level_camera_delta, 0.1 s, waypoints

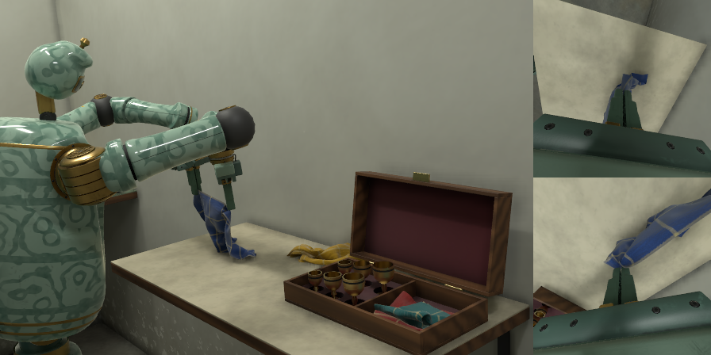R -130 426 1671, 8 100 4, -14 -3 99, 1. L -234 409 1805, 7 100 5, 79 -8 61, 2. Base. Camera 586, -2 21 98, 100 8 0

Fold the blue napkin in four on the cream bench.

R485515488503500496499 L485516488504500497498 B500500500
